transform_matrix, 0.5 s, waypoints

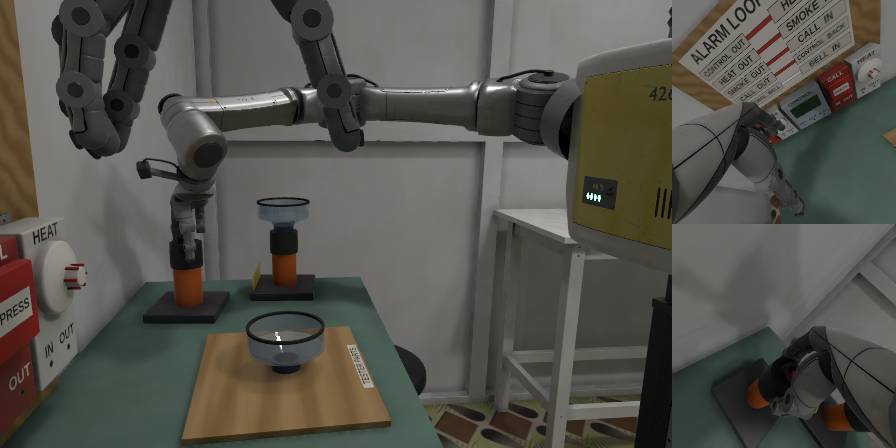R 724 -391 121, 1 1 -100, 20 -98 -1, 52, tips 13 18 134, 26 86 136, 7 86 136, -11 44 65. L 637 261 347, 0 0 -100, -100 0 0, 104, tips 9 10 133, 25 -112 135, 7 -113 135, -11 -113 131. Base. Camera 639 526 347, -21 -96 -19, -98 22 1
right matrix: 0.980 0.199 0.007 0.724 0.199 -0.980 0.007 -0.391 0.008 -0.006 -1.000 0.121; gripper: 0.052; thumb: 0.013 0.018 0.134; index: 0.026 0.086 0.136; middle: 0.007 0.086 0.136; ring: -0.011 0.044 0.065
left matrix: 0.000 -1.000 -0.002 0.637 -1.000 0.000 0.002 0.261 -0.002 0.002 -1.000 0.347; gripper: 0.104; thumb: 0.009 0.010 0.133; index: 0.025 -0.112 0.135; middle: 0.007 -0.113 0.135; ring: -0.011 -0.113 0.131
base: 0.000 0.000 0.000

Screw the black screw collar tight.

right matrix: 0.971 0.239 -0.002 0.724 0.239 -0.971 0.002 -0.391 -0.001 -0.003 -1.000 0.122; gripper: 0.057; thumb: 0.013 0.015 0.134; index: 0.026 0.090 0.136; middle: 0.007 0.090 0.136; ring: -0.011 0.044 0.066
left matrix: 0.000 -1.000 -0.001 0.636 -1.000 0.000 0.001 0.261 -0.001 0.001 -1.000 0.348
